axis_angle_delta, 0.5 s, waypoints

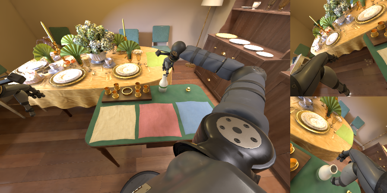R 520 -558 981, 0 0 -100, 82 -57 0, 60, tips 15 9 125, 24 84 125, 6 85 125, -10 40 66, -21 39 59. L 641 160 1023, 0 0 -100, -97 26 0, 96, tips 15 12 123, 21 -106 124, 4 -106 125, -13 -107 122, -28 -104 102. Base. Head -38 45. Camera 114 -50 1357, 56 -43 -71, -61 -79 0

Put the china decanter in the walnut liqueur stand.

right position: 0.1 0.1 -3.7; rotation: 0.01 0.05 1.00 0.6; gripper: 6.0; thumb: 0.0 0.0 0.0; index: 0.0 0.0 0.0; middle: 0.0 0.0 0.0; ring: 0.0 0.0 0.0; little: 0.0 0.0 0.0
left position: 0.0 0.0 0.0
base: 0.0 0.0 0.0
